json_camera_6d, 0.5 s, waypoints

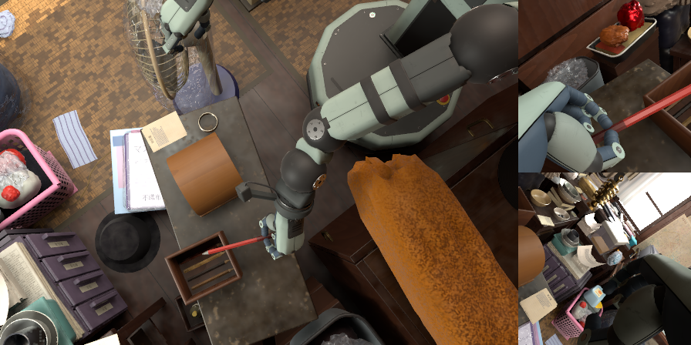R -119 -214 688, -14 28 95, -71 64 -29, 17, tips 13 18 91, 14 58 92, 5 37 63, -8 34 56. L 12 123 774, -44 19 88, -32 -95 4, 0, tips 14 -29 91, 16 -45 92, 6 -37 55, -8 -35 49. Camera 917, 0 -12 -99
{"right": {"position": [-0.119, -0.214, 0.688], "rotation": [0.693, 0.713, -0.104, -0.707, 0.644, -0.294], "gripper": 0.017, "thumb": [0.013, 0.018, 0.091], "index": [0.014, 0.058, 0.092], "middle": [0.005, 0.037, 0.063], "ring": [-0.008, 0.034, 0.056]}, "left": {"position": [0.012, 0.123, 0.774], "rotation": [-0.839, 0.268, -0.474, -0.324, -0.945, 0.040], "gripper": 0.000, "thumb": [0.014, -0.029, 0.091], "index": [0.016, -0.045, 0.092], "middle": [0.006, -0.037, 0.055], "ring": [-0.008, -0.035, 0.049]}}

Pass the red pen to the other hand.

{"right": {"position": [-0.122, -0.186, 0.698], "rotation": [0.736, 0.669, -0.105, -0.644, 0.643, -0.415], "gripper": 0.014, "thumb": [0.014, 0.019, 0.091], "index": [0.014, 0.056, 0.092], "middle": [0.006, 0.037, 0.062], "ring": [-0.009, 0.034, 0.055]}, "left": {"position": [-0.010, 0.057, 0.776], "rotation": [-0.903, 0.024, -0.428, 0.018, -0.995, -0.095], "gripper": 0.000, "thumb": [0.014, -0.031, 0.089], "index": [0.017, -0.041, 0.090], "middle": [0.006, -0.037, 0.056], "ring": [-0.008, -0.035, 0.050]}}
